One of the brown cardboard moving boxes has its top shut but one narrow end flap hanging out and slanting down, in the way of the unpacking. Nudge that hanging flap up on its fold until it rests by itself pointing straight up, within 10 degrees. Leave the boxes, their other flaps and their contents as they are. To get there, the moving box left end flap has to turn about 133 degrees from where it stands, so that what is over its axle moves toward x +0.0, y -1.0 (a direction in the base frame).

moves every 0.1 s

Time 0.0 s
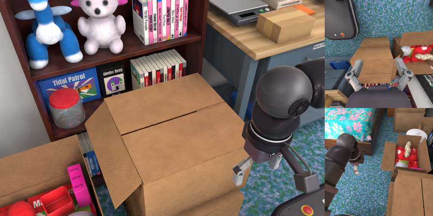C543 R542616330500600500410500457070e566568339

R500500500500500500460
R498500502501497500460
R494500504503492501460
R488500508505486502460
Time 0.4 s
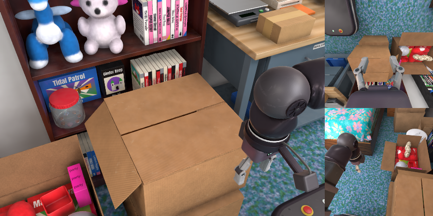C543 R541616331499600502412500452049e565568338

R483499511508479502460
R481498513509475502464
R481498513510475501500
R482497513511475500500
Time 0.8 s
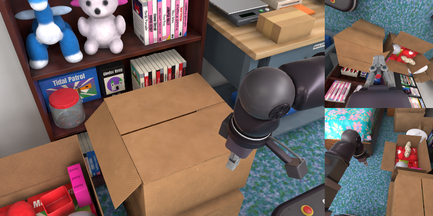C543 R532616337493599516438508422000e560567338

R481497513511475500500
R481496513511475499500
R482495512511476498500
R482495512512476497500
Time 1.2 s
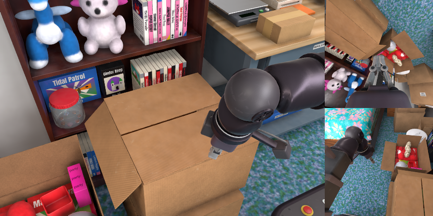C543 R524614342487595528471524407000e555568337

R481494512513476496500
R481494512513477495500
R482493512513477495500
R482493512513477494500
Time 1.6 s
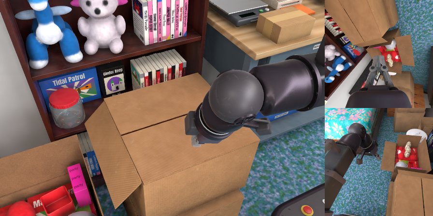C543 R516611347481589541507543410000e549568336

R482492512513477493500
R482492512514478492500
R483491511514479491500
R483490511515479491500
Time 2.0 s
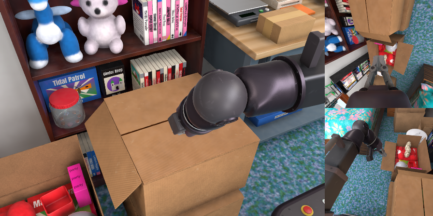C543 R508608352477582552541557429000e543568335

R483490511515479490500
R483490510515480489500
R483489510515481489500
R483489510516481489500
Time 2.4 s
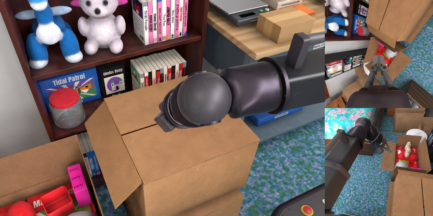C543 R500603357472573562569561460000e538568334

R483488509516482488500
R483488509516483487500
R484487509516483486500
R484487508516484486500
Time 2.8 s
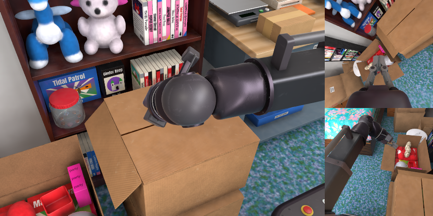C543 R493598361468562571586550495000e533568334

R484487508517485485500
R484487507517485485500
R485487507517486484500
R485486507517487484500
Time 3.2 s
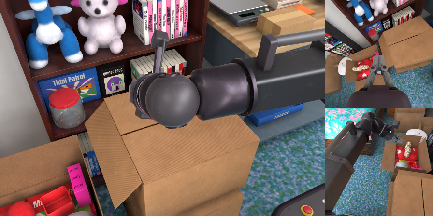C543 R486592364465551579593526525000e527567333

R484486506517487484500
R487488505515489486500
R491491503511493489500
R495494502507496494500
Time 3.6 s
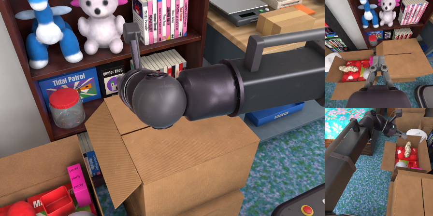C543 R481588365462542582591503540000e523567333

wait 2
R500500500500500500500
hold
R500501500
R500503500e500503500
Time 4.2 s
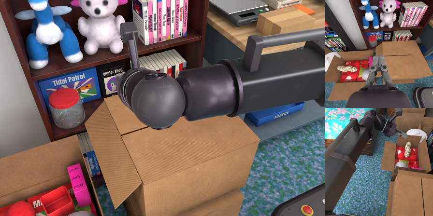C543 R480588365462541583591500542000e523567333

R500507500e500507500
R500511500e500511500
R500513501e500513500
R500516501e500516500
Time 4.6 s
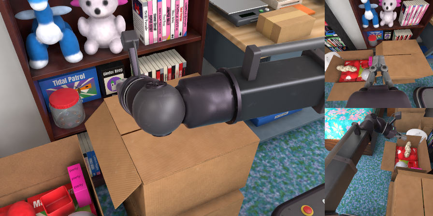C543 R480591365462541583591500542000e523572333

R500519500e500519500
R500522500e500521500
R500525500e500521501
R500528500e499522501
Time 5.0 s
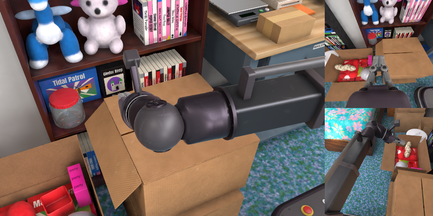C543 R480601366462541583591500542000e523581333

R500526500e499521501
R500525500e500521500
R500525500e500521500
R500526500e500521501
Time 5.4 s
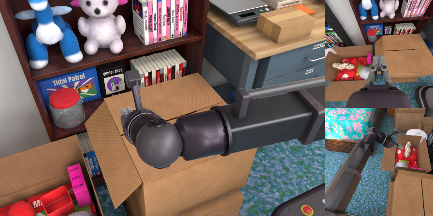C543 R480612365462543582591500542000e523591333

R500525500e500521501
R500524501e500521500
R500524501e500521500
R500525500e500521500
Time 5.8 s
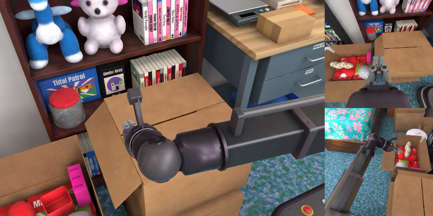C543 R480622366462542582591500542000e523601333

R500525500e500521500
R500525500e500521500
R500525500e500522500
R500525500e500521500
